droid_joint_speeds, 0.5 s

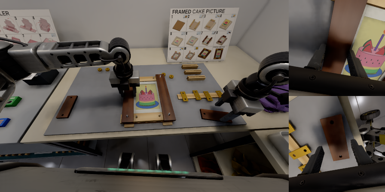R joints 107 81 -115 132 -94 82 -32, 312 -304 57, 0 0 -100, -99 12 0, 60. L joints 84 32 -90 109 -96 88 -97, 394 88 47, 0 0 -100, 9 -100 0, 47. Torso joints 342. Base. Head 2 53. Camera 114 3 407, 60 2 -80, 4 -100 0

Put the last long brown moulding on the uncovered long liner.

[-0.17, -0.04, -0.08, -0.04, -0.18, -0.18, 0.03, 0.45, 0.00, 0.00, 0.00, 0.00, 0.00, -0.01, -0.01, 0.66, 0.000, 0.000, 0.000, 0.000, 0.00, 0.00]
